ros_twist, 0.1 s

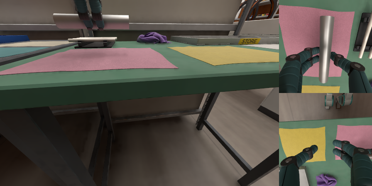R 352 -155 170, 1 0 -100, 0 100 0, 35, tips 0 -27 145, 12 25 146, -12 25 146. L 463 41 67, 3 0 -100, 100 -2 3, 19, tips 0 17 145, 12 -19 146, -12 -19 146. Base. Head -9 31. Camera 181 -13 47, 84 -13 -52, -15 -99 0

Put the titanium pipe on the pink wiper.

right_twist: {linear: {x: -0.024, y: -0.019, z: -0.103}, angular: {x: 0.00, y: 0.00, z: 0.00}}
right_gripper: {position: 0.042}
right_thumb: {thumb_x: 0.000, thumb_y: 0.000, thumb_z: 0.000}
right_index: {index_x: 0.000, index_y: 0.000, index_z: 0.000}
right_middle: {middle_x: 0.000, middle_y: 0.000, middle_z: 0.000}
left_twist: {linear: {x: -0.134, y: -0.028, z: -0.029}, angular: {x: 0.03, y: 0.09, z: -0.01}}
left_gripper: {position: 0.004}
left_thumb: {thumb_x: 0.000, thumb_y: 0.000, thumb_z: 0.000}
left_index: {index_x: 0.000, index_y: 0.000, index_z: 0.000}
left_middle: {middle_x: 0.000, middle_y: 0.000, middle_z: 0.000}
cmd_vel: {linear: {x: 0.000, y: 0.000}, angular: {z: 0.00}}
head: {pan: 0.00, tilt: 0.00}
